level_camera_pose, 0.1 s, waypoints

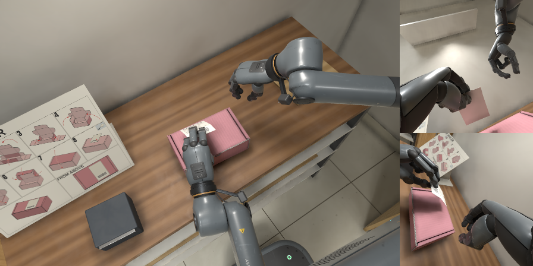R 76 667 476, -4 100 8, -91 -7 40, 16, tips 17 31 124, 25 63 124, 6 63 124, -13 40 67. L -49 685 365, -7 42 91, 20 90 -39, 0, tips 17 -44 121, 24 -56 124, 6 -57 123, -14 -42 56. Base. Camera 858, -7 88 48, 100 7 0
R519667369496600508409493540016t500500500i500500500m500500500r500500500 L488671341493542591520590461000t500500500i500500500m500500500r500500500 B500500500

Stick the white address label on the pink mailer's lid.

R519667369496600508409493540015m500499500 L492672347493542590520589460000t502488495i499509496m500506497
